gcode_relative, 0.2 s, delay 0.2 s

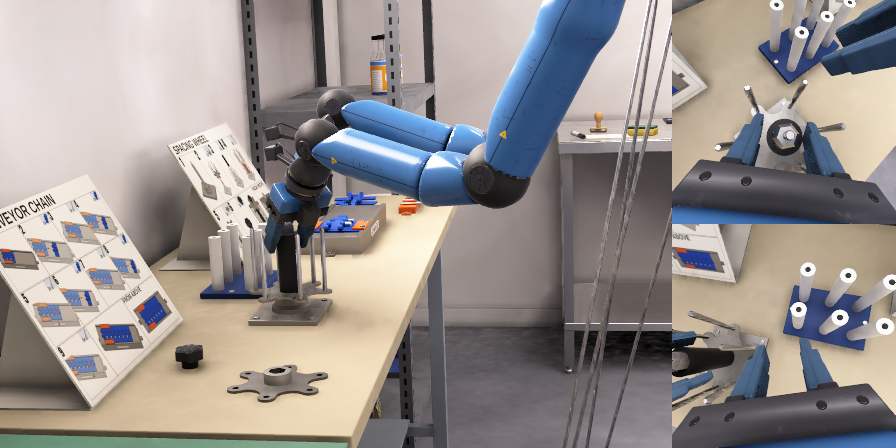R 647 -207 148, 46 21 -86, 39 -92 -1, 40. L 611 -83 132, 39 -43 -81, -74 -68 0, 52. Base. Camera 145 1692 517, 20 -96 -19, -98 -20 -5

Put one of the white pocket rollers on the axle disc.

T1 G91 G1 X14.1 Y-1.5 Z-0.6 A-0.2 B0.6 C-0.6 S40.6
T2 G91 G1 X-4.9 Y6.4 Z25.9
